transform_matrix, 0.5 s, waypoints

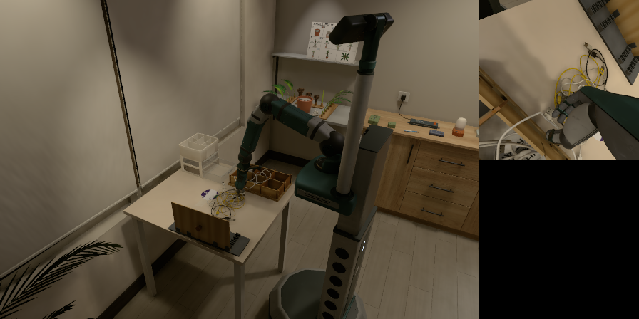R 555 -43 53, 24 -60 -77, -2 79 -62, 23, tips 15 28 125, 24 66 125, 6 65 125. Base. Camera -329 1239 1151, 50 -70 -51, -82 -58 0
matrix: -0.970 -0.015 0.243 0.555 -0.162 0.786 -0.596 -0.043 -0.182 -0.617 -0.765 0.053; gripper: 0.023; thumb: 0.015 0.028 0.125; index: 0.024 0.066 0.125; middle: 0.006 0.065 0.125
base: 0.000 0.000 0.000

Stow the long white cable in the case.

matrix: -0.970 -0.015 0.244 0.555 -0.162 0.786 -0.596 -0.043 -0.183 -0.618 -0.765 0.053; gripper: 0.008; thumb: 0.015 0.036 0.125; index: 0.024 0.058 0.126; middle: 0.006 0.058 0.125
